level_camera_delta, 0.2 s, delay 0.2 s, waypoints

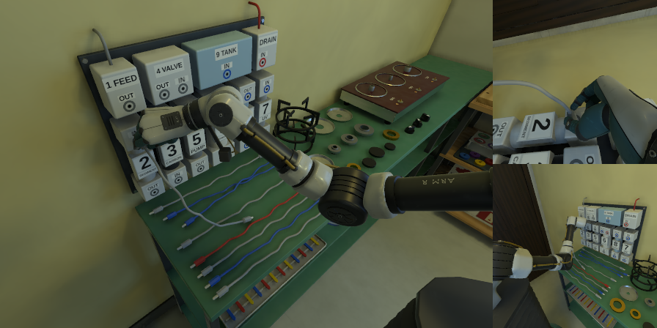R -234 396 502, -64 68 36, -71 -34 -62, 6, tips 18 32 123, 16 62 125, 7 45 63, -10 43 56, -22 42 51. Base. Camera 1481, 1 67 74, 100 -1 0

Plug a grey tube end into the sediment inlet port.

R507498487500502499503t499497501i500502500m500497505r500498504l500499504 B500500500
